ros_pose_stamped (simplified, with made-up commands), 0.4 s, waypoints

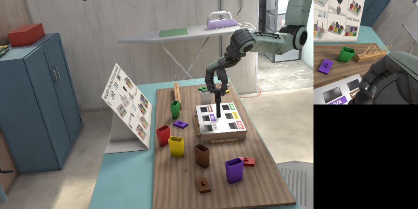R 398 332 186, 0 -1 -100, 83 -56 0, 34, tips 18 29 149, 31 82 150, 8 82 150, -14 52 68. Base. Camera 102 1487 724, 41 -80 -44, -91 -40 -12
pose: {position: {x: 0.3983, y: 0.3322, z: 0.1864}, orientation: {x: 0.883, y: 0.470, z: -0.001, w: 0.002}}
gripper: {position: 0.0343}
thumb: {thumb_x: 0.0180, thumb_y: 0.0289, thumb_z: 0.1487}
index: {index_x: 0.0314, index_y: 0.0821, index_z: 0.1503}
middle: {middle_x: 0.0082, middle_y: 0.0824, middle_z: 0.1502}
ring: {ring_x: -0.0137, ring_y: 0.0515, ring_z: 0.0675}
base: {forward: 0.0000, left: 0.0000, turn_left: 0.000}

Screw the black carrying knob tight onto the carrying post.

pose: {position: {x: 0.3982, y: 0.3307, z: 0.1861}, orientation: {x: 0.703, y: 0.711, z: 0.001, w: 0.000}}
gripper: {position: 0.0407}
thumb: {thumb_x: 0.0190, thumb_y: 0.0264, thumb_z: 0.1486}
index: {index_x: 0.0314, index_y: 0.0858, index_z: 0.1503}
middle: {middle_x: 0.0082, middle_y: 0.0864, middle_z: 0.1502}
ring: {ring_x: -0.0137, ring_y: 0.0495, ring_z: 0.0735}
